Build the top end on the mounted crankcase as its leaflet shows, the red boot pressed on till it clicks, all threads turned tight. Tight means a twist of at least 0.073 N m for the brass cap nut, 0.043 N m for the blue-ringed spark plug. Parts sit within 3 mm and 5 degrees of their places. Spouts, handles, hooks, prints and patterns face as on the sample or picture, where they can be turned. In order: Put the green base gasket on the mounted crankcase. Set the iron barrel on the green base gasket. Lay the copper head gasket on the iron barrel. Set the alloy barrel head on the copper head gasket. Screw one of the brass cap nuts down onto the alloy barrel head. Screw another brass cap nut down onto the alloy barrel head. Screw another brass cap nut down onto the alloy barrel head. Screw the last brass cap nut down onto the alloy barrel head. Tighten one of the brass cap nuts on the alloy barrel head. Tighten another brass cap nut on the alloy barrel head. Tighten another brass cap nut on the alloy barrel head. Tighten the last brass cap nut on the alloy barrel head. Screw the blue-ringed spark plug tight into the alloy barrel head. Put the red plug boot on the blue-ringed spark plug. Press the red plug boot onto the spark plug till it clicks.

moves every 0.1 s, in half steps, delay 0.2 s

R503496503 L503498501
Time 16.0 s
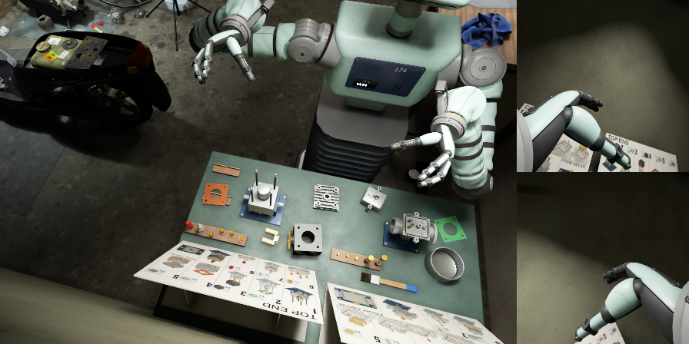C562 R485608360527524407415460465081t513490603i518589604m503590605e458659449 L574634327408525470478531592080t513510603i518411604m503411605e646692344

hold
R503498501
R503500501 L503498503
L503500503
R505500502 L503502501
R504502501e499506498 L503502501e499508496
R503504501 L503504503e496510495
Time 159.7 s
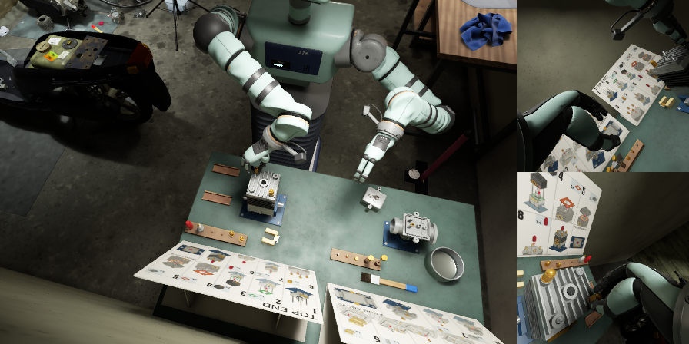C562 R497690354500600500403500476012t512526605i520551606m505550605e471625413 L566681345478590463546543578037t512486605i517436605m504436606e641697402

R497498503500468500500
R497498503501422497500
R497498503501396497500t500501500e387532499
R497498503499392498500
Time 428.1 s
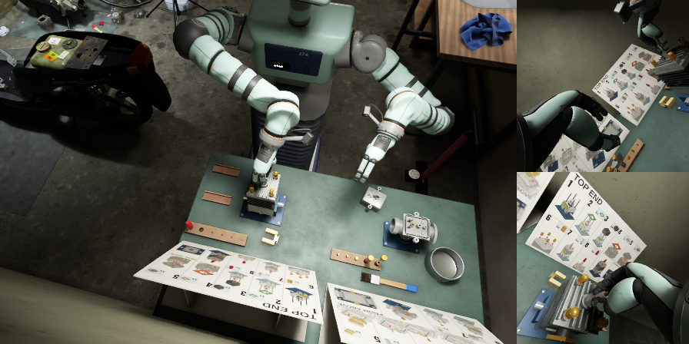C562 R503687345500600500436500423002t513531604i519545605m505546605e461628412 L567681345478590463546543578037t512486605i517436605m504436606e640698402

R498496505498548501500t500499500i500502500m500502500
Rt500499500i500503500m500503500
Rt500498500i500503500m500503500
R499498504500500500500t500494500i500508500m500507500
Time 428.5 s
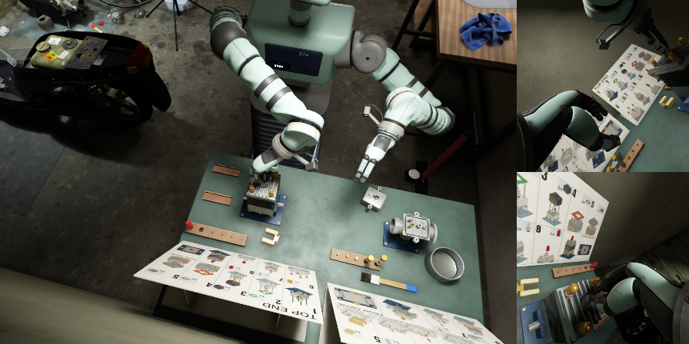C562 R502687345500600500403500475006t513529604i520546605m505548606e481629411 L567682345478590463546543578037t512486605i517436605m504436606e640698402

R499498503t499493500
R499498503t500496500m500504500
R499498503500482500500t500499500
R497498503500440500500t500501500
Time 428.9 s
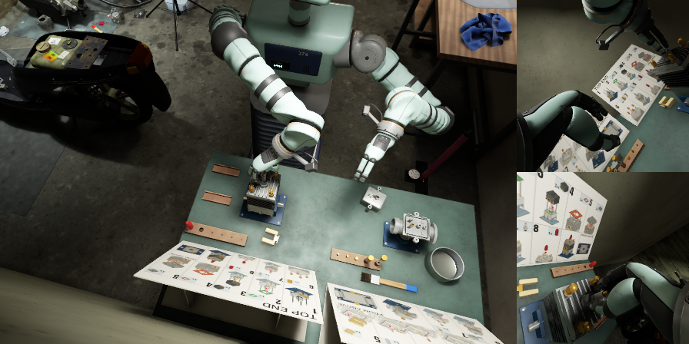C562 R502687346500600500403500476015t513525604i520552605m505553605e481629411 L566681345478590463546543578037t512486605i517436605m504436606e640698402

R497496503500406500500
R497496503499394498500
R497496503499392498500
R499496503499390498500
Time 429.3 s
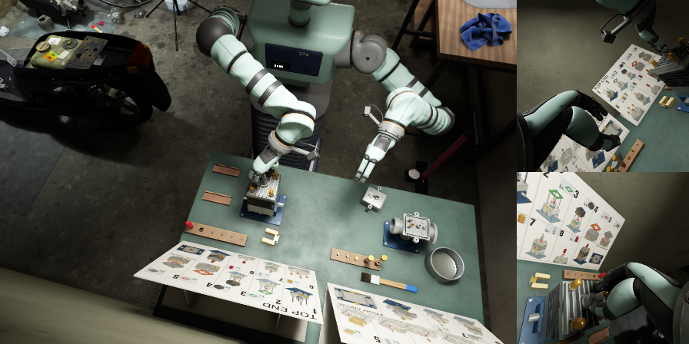C562 R502687345499600500420500440020t513523604i520555605m505555605e469627412 L567681345477590463546543578037t512486605i517436605m504436606e640698402

R501498502499390498500
R499498503500392500500
R496498501500392500500m500499500
R496498501501390497500t500505499i500499500m500497499
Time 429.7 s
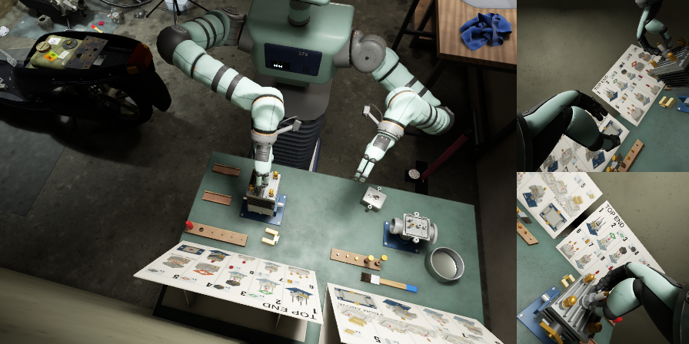C562 R503687346499600500491500400020t513523604i520555605m505555605e444635413 L566681345477590463546543578037t512486605i517436605m504436606e640698402

R496498501501392497500t500501500i500500501m500499500
R498498501501392497500t500504500i500496500m500495500
R498498501501390497500i500495500
R499500503500390500500t500504500i500494500m500495500
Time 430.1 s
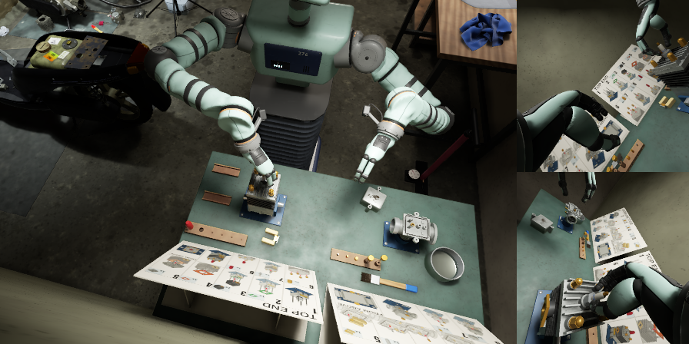C562 R502687346499600500567500426016t513526604i520555605m505553605e433651412 L566681345478590463546543578037t512486605i517436605m504436606e641698402

R501500502499426498500t500504500i500495500m500495500
R501498502500510500500t500504500i500495500m500495500
R499496504501580502500t500499500i500494500m500495500e452470527
R498496507498606501500t500502499i500499499m500499499
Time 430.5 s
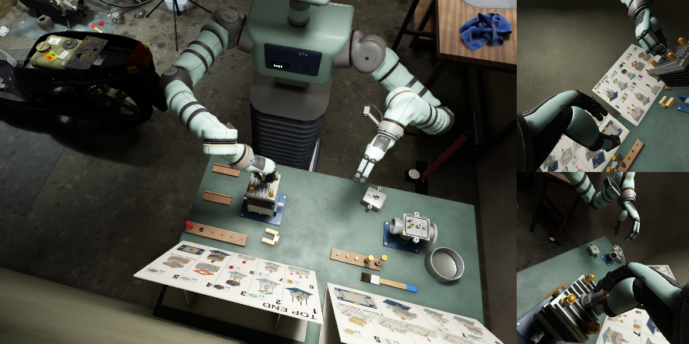C562 R502687345501600500599499489008t513529604i520549606m505548605e442661406 L567681345478590463546543578037t512486605i517436605m504436606e640698402

R498498505497608499500t501508497i499497498m500498498
R499498503499608498500t502514496i498494497m500495497
R501496502500610500500t502516495i498493497m499492496
R501496502500610500500t502514495
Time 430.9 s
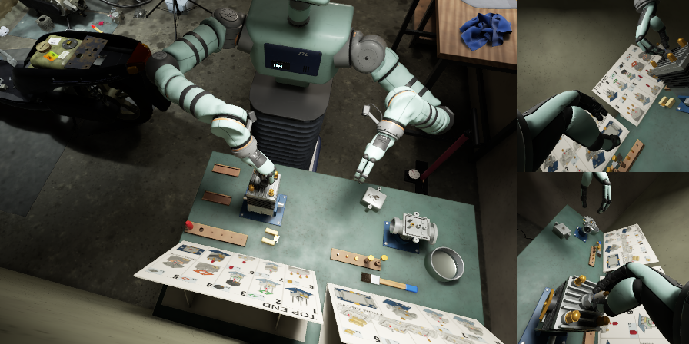C562 R502687345500600500569500428005t512529604i520547605m505546605e433651412 L566681345478590463546543578037t512486605i517436605m504436606e641698402

R501496502498610501500
R501496502499608503500
R498496501499608503500i499493497
R498496501501610502500
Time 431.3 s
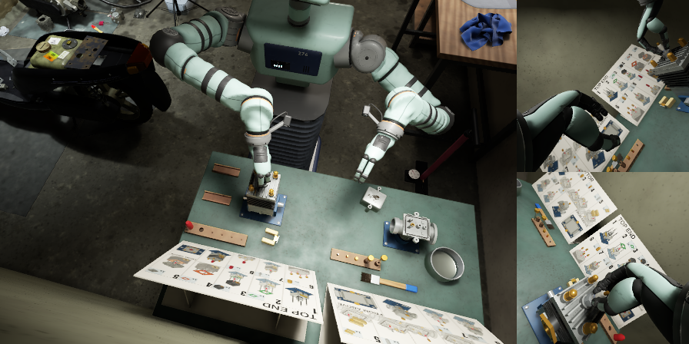C562 R502687346501600501503501400002t512531604i520546605m504545605e444634414 L566681345478590463546543578037t512486605i517436605m504436606e640698402

R498496501501612502500t501509497i499496498m500497498
R498496501499610503500t500502500i499500500m501500500
R498496501499574503500t500499500i500502500m500501500
R499496503501490502500i500502500m500502500
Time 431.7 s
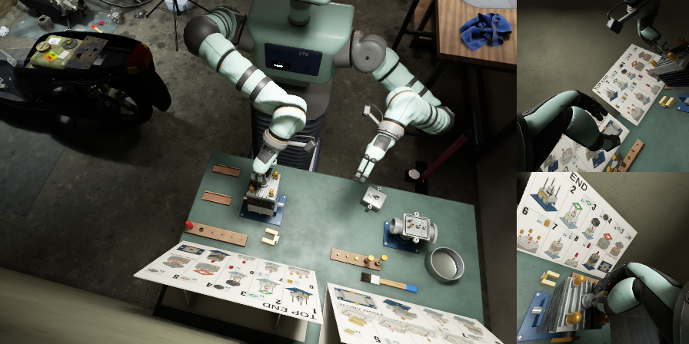C562 R502687345501600501429501430002t512531604i520546605m504544604e468626412 L567681345478590463546543578037t512486605i517436605m504436606e640698402

R497496503500420500500t501499499i500503500m499502499
R497496503500394500500t501498500i500503501m500503500
R499496503500390500500t501495500i500506501m500508501
R499496504500388500500t501494500i500506500m501507501e386540506
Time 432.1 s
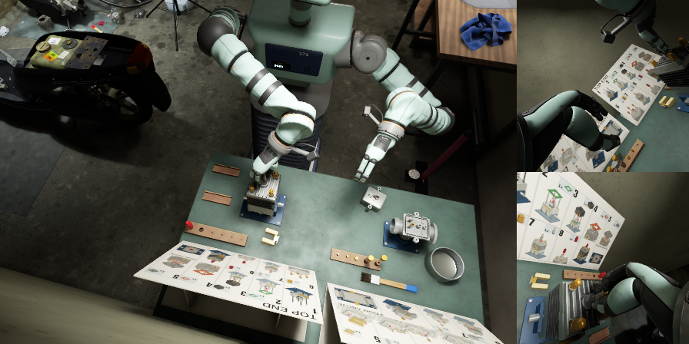C562 R502687345500600500420500440007t511528604i520548605m504546604e469626412 L567681345478590463546543578037t512486605i517436605m504436606e640698401

R499496504500388500500t501496500
R499496503500390500500t500499500i500502500
R498496501499390498500t500502500m501499500
R496498501499390498500t501507499i500497500m500497499
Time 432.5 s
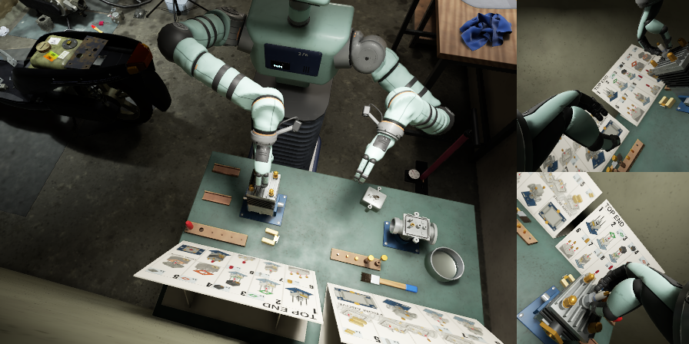C562 R503687346499600500490500400019t513523604i520554605m505554605e445633413 L567681345477590463546543578037t512486605i517436605m504436606e640698402

R496498501499390498500t500504500i500497500m500496500
R498498501500390500500t500503500i500495500m500495500
R498498501500388500500t500502501i500496500
R499498503501390497500t500502501i500495500m500495500
